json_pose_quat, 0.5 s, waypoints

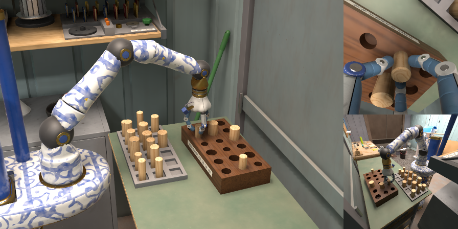R 612 79 105, 0 0 -100, 3 100 0, 26, tips 0 -21 147, 19 10 146, -18 10 147. Base. Camera -35 -1300 989, 32 82 -48, 93 -36 0
{"arm": {"position": [0.612, 0.079, 0.105], "rotation": [0.001, 0.014, 1.000, 0.000], "gripper": 0.026, "thumb": [0.000, -0.021, 0.147], "index": [0.019, 0.010, 0.146], "middle": [-0.018, 0.010, 0.147]}, "base": [0.000, 0.000, 0.000]}

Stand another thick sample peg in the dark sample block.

{"arm": {"position": [0.589, 0.095, 0.165], "rotation": [0.002, 0.046, 0.999, 0.000], "gripper": 0.036, "thumb": [0.000, -0.028, 0.147], "index": [0.024, 0.014, 0.146], "middle": [-0.023, 0.014, 0.147]}}
